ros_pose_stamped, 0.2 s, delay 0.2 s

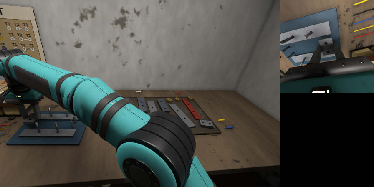R 480 873 64, 1 0 -100, -17 98 0, 39. Camera 53 405 465, 87 6 -48, 11 -99 7
pose: {position: {x: 0.4803, y: 0.8730, z: 0.0641}, orientation: {x: -0.087, y: 0.996, z: -0.002, w: 0.003}}
gripper: {position: 0.0395}

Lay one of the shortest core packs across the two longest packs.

pose: {position: {x: 0.4803, y: 0.8735, z: 0.0290}, orientation: {x: -0.088, y: 0.996, z: -0.001, w: 0.003}}
gripper: {position: 0.0294}
